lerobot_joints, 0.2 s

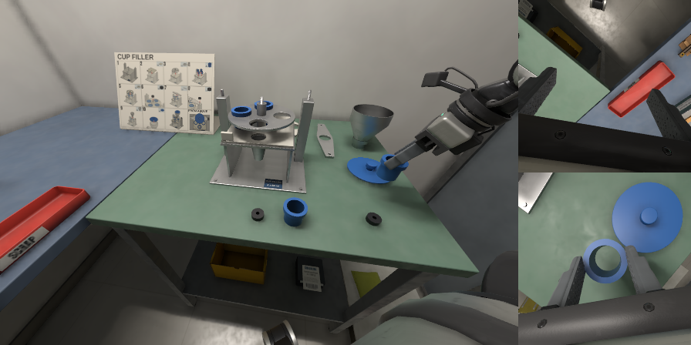R joints 127 112 -95 124 -83 97 -3, 300 -437 116, 40 13 -91, 31 -95 0, 49. L joints -14 143 63 94 -32 111 -127, 287 184 357, 0 0 -100, 0 100 0, 110. Torso joints 308. Base. Head -22 40. Camera 119 -31 341, 71 -28 -64, -37 -93 0
{"right_j1.pos": 127.2, "right_j2.pos": 112.4, "right_j3.pos": -95.4, "right_j4.pos": 124.5, "right_j5.pos": -83.0, "right_j6.pos": 97.0, "right_j7.pos": -3.2, "right_grip.pos": 45, "left_j1.pos": -14.4, "left_j2.pos": 142.7, "left_j3.pos": 62.7, "left_j4.pos": 94.2, "left_j5.pos": -31.6, "left_j6.pos": 110.5, "left_j7.pos": -126.9, "left_grip.pos": 100, "t1.pos": 307.7, "forward.pos": 0.0, "left.pos": 0.0, "turn_left.pos": 0.0, "pan.pos": -21.7, "tilt.pos": 40.0}

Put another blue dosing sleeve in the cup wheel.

{"right_j1.pos": 127.7, "right_j2.pos": 101.9, "right_j3.pos": -95.0, "right_j4.pos": 122.1, "right_j5.pos": -79.3, "right_j6.pos": 95.8, "right_j7.pos": 2.5, "right_grip.pos": 38, "left_j1.pos": -14.4, "left_j2.pos": 142.7, "left_j3.pos": 62.7, "left_j4.pos": 94.1, "left_j5.pos": -31.6, "left_j6.pos": 110.6, "left_j7.pos": -126.9, "left_grip.pos": 100, "t1.pos": 307.3, "forward.pos": 0.0, "left.pos": 0.0, "turn_left.pos": 0.0, "pan.pos": -21.7, "tilt.pos": 40.0}
